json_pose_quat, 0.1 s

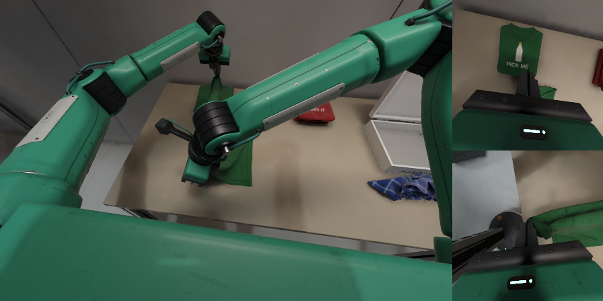R 326 135 1053, -1 39 -92, 100 1 -1, 2. L 816 145 1052, 42 1 -91, 2 -100 -1, 3. Base. Head 8 55. Camera 128 11 1473, 56 8 -82, 14 -99 0
{"right": {"position": [0.326, 0.135, 1.053], "rotation": [0.143, -0.690, -0.696, -0.137], "gripper": 0.002}, "left": {"position": [0.816, 0.145, 1.052], "rotation": [0.004, -0.977, -0.007, -0.214], "gripper": 0.003}, "base": [0.000, 0.000, 0.000], "head": [0.139, 0.960]}

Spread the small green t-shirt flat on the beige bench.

{"right": {"position": [0.327, 0.115, 1.088], "rotation": [0.148, -0.690, -0.697, -0.130], "gripper": 0.001}, "left": {"position": [0.815, 0.123, 1.087], "rotation": [0.004, -0.973, -0.005, -0.231], "gripper": 0.000}}
